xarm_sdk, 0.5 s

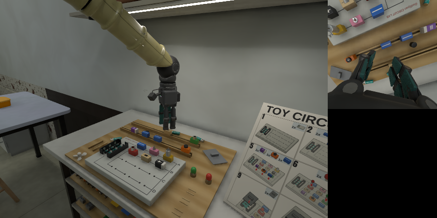R 849 -534 907, -1 0 -100, 91 41 -1, 46. Camera 197 -602 1213, 93 12 -35, 13 -99 1
arm.set_servo_cartesian([848.7, -534.0, 906.9, -179.5, -0.2, 114.4])
arm.set_gripper_position(350)

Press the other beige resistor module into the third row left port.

arm.set_servo_cartesian([899.1, -533.4, 876.2, -179.7, -0.1, 150.9])
